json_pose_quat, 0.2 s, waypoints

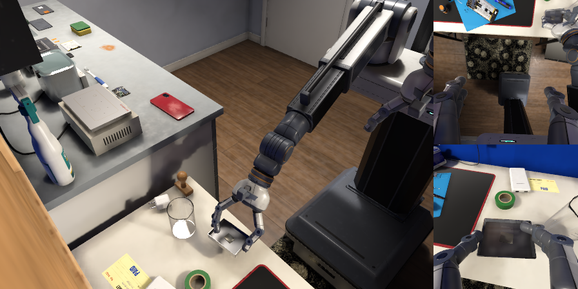R 769 -71 66, 70 8 -71, 20 -97 9, 74, tips 0 -49 146, 12 32 146, -12 52 146. L 531 152 371, 0 0 -100, 0 -100 0, 126, tips 0 75 145, 12 -74 147, -12 -74 147. Camera 1074 265 783, -47 -57 -67, -76 65 -3
{"right": {"position": [0.769, -0.071, 0.066], "rotation": [0.002, 0.917, 0.112, 0.384], "gripper": 0.074, "thumb": [0.000, -0.049, 0.146], "index": [0.012, 0.032, 0.146], "middle": [-0.012, 0.052, 0.146]}, "left": {"position": [0.531, 0.152, 0.371], "rotation": [0.001, -1.000, 0.000, -0.002], "gripper": 0.126, "thumb": [0.000, 0.075, 0.145], "index": [0.012, -0.074, 0.147], "middle": [-0.012, -0.074, 0.147]}}

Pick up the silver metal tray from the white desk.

{"right": {"position": [0.774, -0.092, 0.107], "gripper": 0.059, "thumb": [0.000, -0.034, 0.145], "index": [0.012, 0.033, 0.146], "middle": [-0.012, 0.031, 0.145]}, "left": {"position": [0.530, 0.152, 0.371]}}
